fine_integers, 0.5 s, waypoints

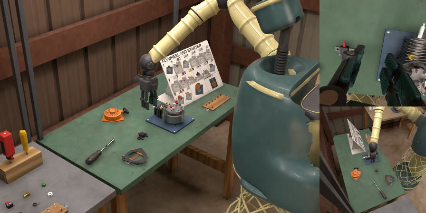R 736 -63 148, -1 -1 -100, -19 -98 1, 40. Base. Camera -509 1472 1279, 53 -69 -50, -79 -61 0
73590,-6305,14813,31166,-3030,-108,4002,0,0,0

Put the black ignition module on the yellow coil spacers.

72536,2370,7669,31402,-393,29,4002,-5,1,0
